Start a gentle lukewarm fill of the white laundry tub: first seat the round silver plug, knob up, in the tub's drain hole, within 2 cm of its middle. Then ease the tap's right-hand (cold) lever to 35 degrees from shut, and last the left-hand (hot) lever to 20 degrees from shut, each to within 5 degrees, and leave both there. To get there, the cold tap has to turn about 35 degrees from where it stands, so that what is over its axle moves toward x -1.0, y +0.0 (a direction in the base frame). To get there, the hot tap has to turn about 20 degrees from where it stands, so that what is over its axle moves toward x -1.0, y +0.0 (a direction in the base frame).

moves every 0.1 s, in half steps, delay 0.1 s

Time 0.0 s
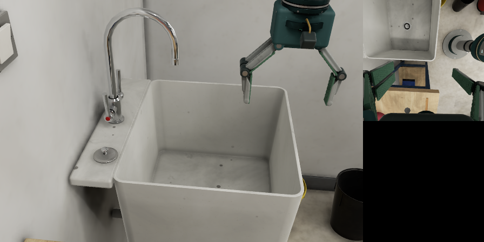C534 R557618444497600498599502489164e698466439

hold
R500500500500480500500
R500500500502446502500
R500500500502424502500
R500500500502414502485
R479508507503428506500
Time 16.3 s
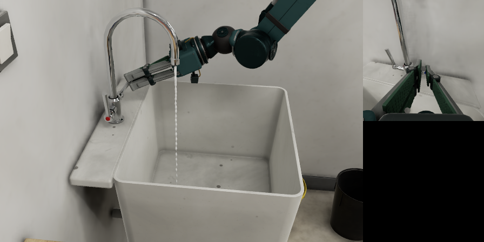C534 R463652535408538492491500600013e617508491

hold
hold
hold
hold
hold
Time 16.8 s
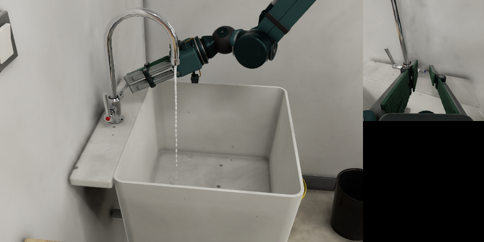C534 R463652535408539492491500600036e617508491

hold
hold
R522494501
R548490502
R576488504499502494500
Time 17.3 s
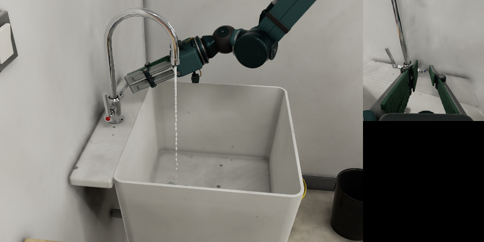C534 R465652536408539492491500600036e619507491

R591492502500502486500
R601492499501502478500
R602498495502504470500
R604498492502506468500
R603498485503508466500
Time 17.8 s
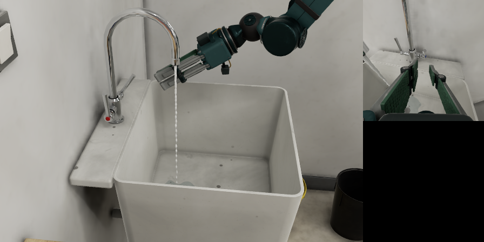C534 R490650535415552494493500600036e634493487

R594500464501508466500
R581498440501510466500
R555496421500512470500
R531494405499512476500
R510496398499512480500
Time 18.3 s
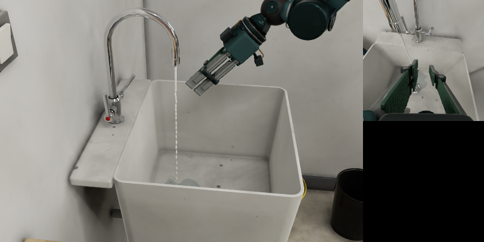C534 R513649523433574501502501600036e652480471

R492496396500512486500
R475496400500510488500
R460494406500508488500
R437494425501506490500
R418494449503504492500
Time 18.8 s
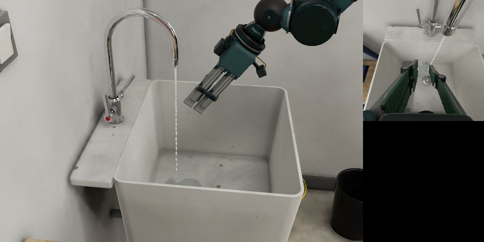C534 R510648496445583509514498599036e654476455

R404496479503502494500
R399494503504500497500
R396494520506498499500
R400496527508496501500
R401496533508496501500
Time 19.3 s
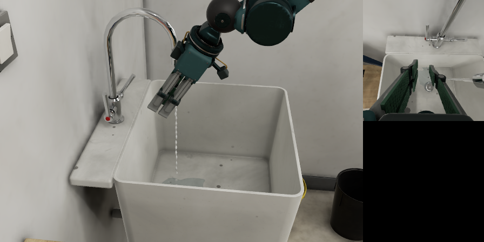C534 R484646490451586515517492598036e639483453

R401498533506498503500
R409502528506498503500
R418506523
R431508517
R442510514
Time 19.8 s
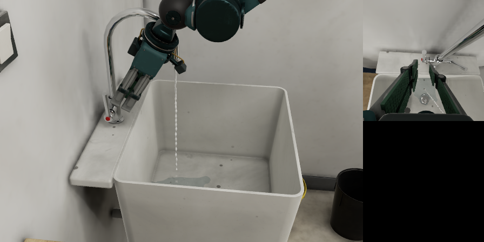C534 R458646498452586519514487598036e622493456

R457506508
R469506508
R485504506
R496502503
hold
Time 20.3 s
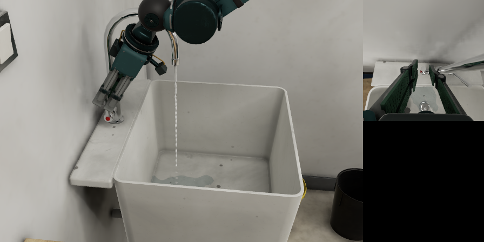C534 R447648500451585519514487598036e614499458

R500500500500500502464
hold
hold
hold
hold
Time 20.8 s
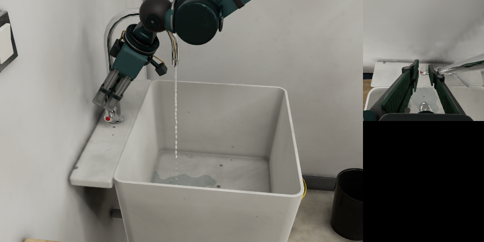C534 R447648500450585519515487598022e615499458

hold
hold
hold
hold
hold
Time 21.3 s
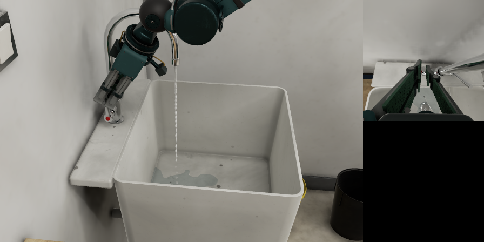C534 R447648499450585519514487598013e615499458

hold
hold
R508500503503500508500
R512500502504500517500
R518502500503500523500
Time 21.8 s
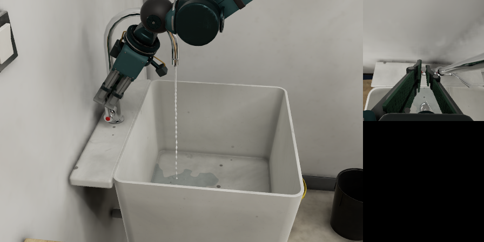C534 R448648499448583519515487598013e615498458

R520504501503500523500
R522506501505502525500
R522506501503502523500
R520506501502500518500
R516504502502500512500
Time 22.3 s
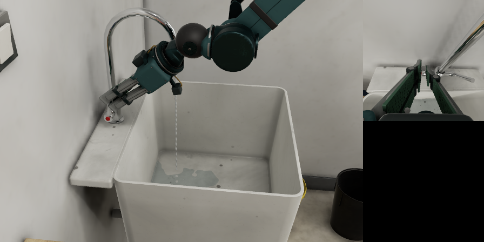C534 R452649499426564522519488598013e619496458

R510502501
hold
hold
hold
hold
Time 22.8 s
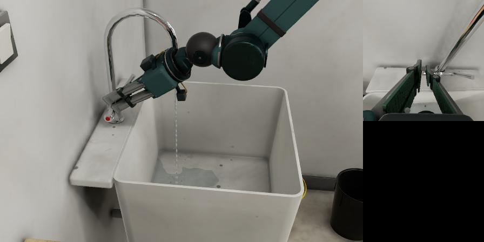C534 R454649499423559522519488597013e618496458

hold
hold
hold
hold
hold
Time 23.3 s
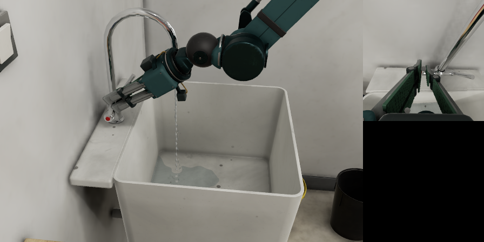C534 R454649499423559522519488597013e618496458

hold
hold
hold
hold
R504500503500500500525
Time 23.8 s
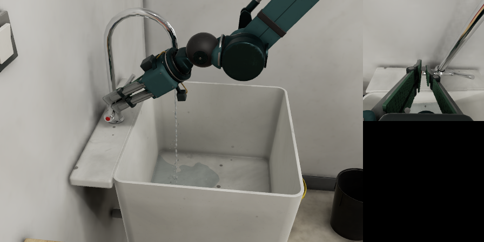C534 R454649499423559522519488597013e618496458

hold
hold
R504500503
hold
hold
